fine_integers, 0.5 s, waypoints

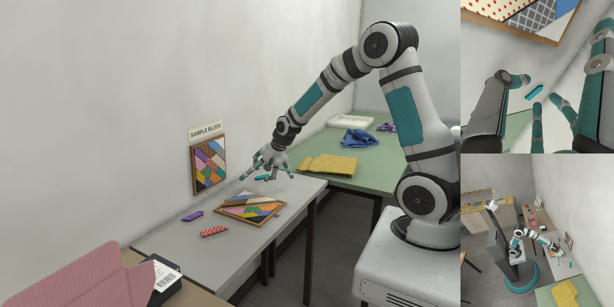R 622 -208 74, 49 -17 -85, 68 -53 50, 48, tips 0 -32 147, 112 -37 129, 18 26 147, -19 26 147, -109 -35 133. Base. Camera 48 778 542, 57 -76 -32, -81 -59 -4
62239,-20766,7431,23904,12404,5190,4763,0,-3188,14710,11245,-3660,12948,1819,2601,14703,-1858,2585,14687,-10870,-3526,13297,0,0,0

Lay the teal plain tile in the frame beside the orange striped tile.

68241,-29585,4496,26707,15450,663,4723,0,-3138,14711,11216,-3636,12971,1794,2513,14693,-1831,2560,14679,-11247,-3640,12917,-5,-9,0
